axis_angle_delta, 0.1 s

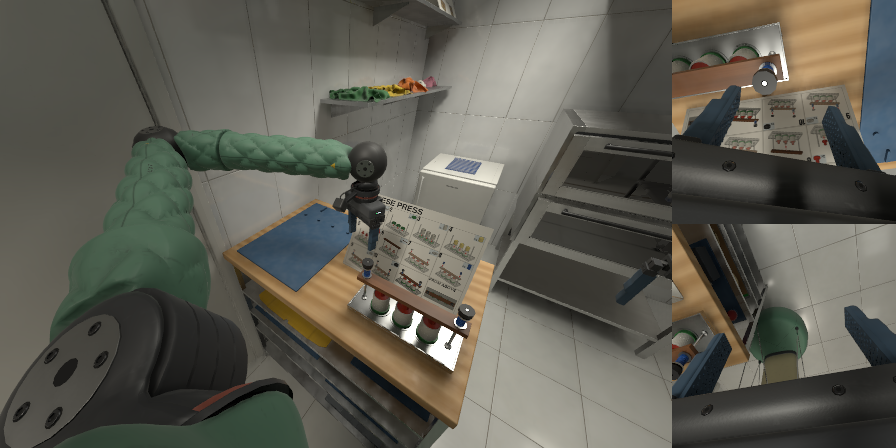R 670 -215 1200, 0 0 -100, 0 -100 0, 110. L 537 334 1164, 0 0 -100, 31 95 0, 80. Base. Head 42 34. Camera 128 59 1542, 61 55 -57, 67 -74 -1

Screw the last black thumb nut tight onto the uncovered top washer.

right position: 0.0 0.1 0.1
left position: -0.4 3.7 1.7; rotation: 0.60 0.54 0.59 0.1
base: 0.0 0.0 0.0
